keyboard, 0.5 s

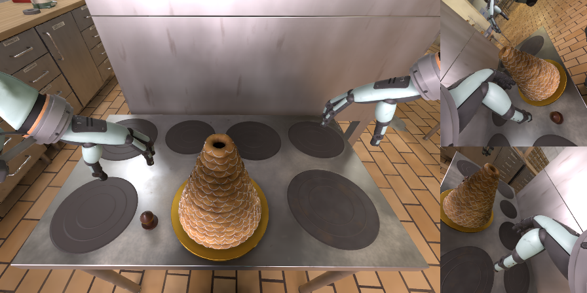R 246 244 277, 1 100 0, -77 1 64, 76, tips 13 -5 105, 18 83 106, 4 84 106. L -165 272 210, 1 100 1, -89 1 -46, 66, tips 13 0 104, 18 -79 105, 3 -79 105. Base. Head 0 33. Camera 517, 0 72 69, 100 0 0

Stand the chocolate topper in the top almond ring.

R> x1 L> a16 f109 s4 q4
